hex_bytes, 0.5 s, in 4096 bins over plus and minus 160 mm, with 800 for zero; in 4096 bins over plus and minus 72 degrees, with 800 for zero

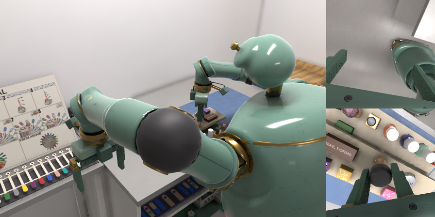R 151 618 968, -1 100 0, -17 0 -99, 35. L -161 528 541, 0 100 0, 75 0 66, 110. Base. Camera 745, 0 52 86, 100 0 0

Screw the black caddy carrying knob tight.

80180580C80280691BFFF800800800800800800000800800800
